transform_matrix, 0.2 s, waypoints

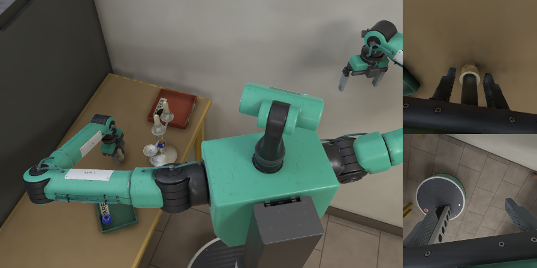R 354 -415 1231, 0 0 -100, 0 -100 0, 110. L 483 452 838, -5 -13 -99, 91 -42 1, 45. Base. Camera -460 257 2207, 58 -9 -81, -17 -98 -1
right matrix: 1.000 0.000 -0.001 0.354 0.000 -1.000 0.001 -0.415 -0.001 -0.001 -1.000 1.231; gripper: 0.110
left matrix: 0.417 0.908 -0.052 0.483 0.899 -0.420 -0.126 0.452 -0.136 0.006 -0.991 0.838; gripper: 0.045
base: 0.000 0.000 0.000

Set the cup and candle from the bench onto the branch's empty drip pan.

right matrix: 1.000 0.000 0.000 0.354 0.000 -1.000 0.001 -0.415 0.000 -0.001 -1.000 1.231
left matrix: 0.420 0.907 -0.005 0.483 0.907 -0.420 -0.023 0.451 -0.023 0.005 -1.000 0.836
